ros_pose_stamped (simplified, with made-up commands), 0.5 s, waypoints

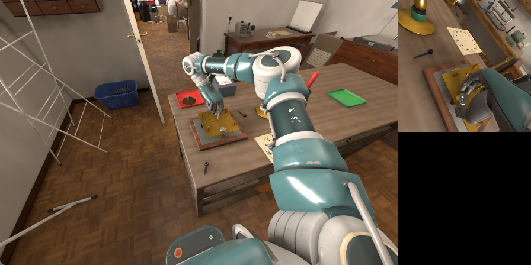R 572 -264 929, 0 0 -100, -86 -51 0, 33, tips 15 23 124, 24 71 125, 7 71 125, -10 41 66, -22 39 59. Base. Head -20 50. Camera 127 -30 1357, 60 -22 -77, -34 -94 0
pose: {position: {x: 0.5717, y: -0.2636, z: 0.9285}, orientation: {x: -0.869, y: 0.496, z: 0.002, w: 0.001}}
gripper: {position: 0.0330}
thumb: {thumb_x: 0.0155, thumb_y: 0.0228, thumb_z: 0.1240}
index: {index_x: 0.0239, index_y: 0.0709, index_z: 0.1248}
middle: {middle_x: 0.0065, middle_y: 0.0708, middle_z: 0.1254}
ring: {ring_x: -0.0097, ring_y: 0.0408, ring_z: 0.0663}
little: {little_x: -0.0216, little_y: 0.0390, little_z: 0.0595}
base: {forward: 0.0000, left: 0.0000, turn_left: 0.000}
head: {pan: -0.348, tilt: 0.874}

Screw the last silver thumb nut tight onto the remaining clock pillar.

pose: {position: {x: 0.5717, y: -0.2634, z: 0.9280}, orientation: {x: -0.868, y: 0.496, z: 0.002, w: 0.002}}
gripper: {position: 0.0151}
thumb: {thumb_x: 0.0146, thumb_y: 0.0324, thumb_z: 0.1248}
index: {index_x: 0.0240, index_y: 0.0625, index_z: 0.1258}
middle: {middle_x: 0.0065, middle_y: 0.0611, middle_z: 0.1254}
ring: {ring_x: -0.0097, ring_y: 0.0408, ring_z: 0.0664}
little: {little_x: -0.0213, little_y: 0.0391, little_z: 0.0592}
base: {forward: 0.0002, left: 0.0002, turn_left: 0.001}
